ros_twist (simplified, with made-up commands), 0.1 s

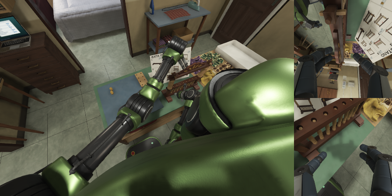R 339 -490 141, 28 -55 -79, -64 -72 27, 83, tips 0 -50 145, 12 50 147, -12 50 147. L 474 -486 369, -11 -55 -83, 99 -12 -5, 51, tips 0 34 145, 12 -34 147, -12 -34 147. Base. Head -26 61. Camera 91 -31 853, 43 -21 -88, -43 -90 0

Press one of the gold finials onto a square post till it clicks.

right_twist: {linear: {x: 0.000, y: 0.000, z: 0.000}, angular: {x: 0.00, y: 0.00, z: 0.00}}
right_gripper: {position: 0.083}
right_thumb: {thumb_x: 0.000, thumb_y: 0.000, thumb_z: 0.000}
right_index: {index_x: 0.000, index_y: 0.000, index_z: 0.000}
right_middle: {middle_x: 0.000, middle_y: 0.000, middle_z: 0.000}
left_twist: {linear: {x: 0.179, y: 0.167, z: -0.080}, angular: {x: 0.14, y: -0.27, z: 0.42}}
left_gripper: {position: 0.056}
left_thumb: {thumb_x: 0.000, thumb_y: 0.000, thumb_z: 0.000}
left_index: {index_x: 0.000, index_y: 0.000, index_z: 0.000}
left_middle: {middle_x: 0.000, middle_y: 0.000, middle_z: 0.000}
cmd_vel: {linear: {x: 0.000, y: 0.000}, angular: {z: 0.00}}
head: {pan: 0.00, tilt: 0.00}
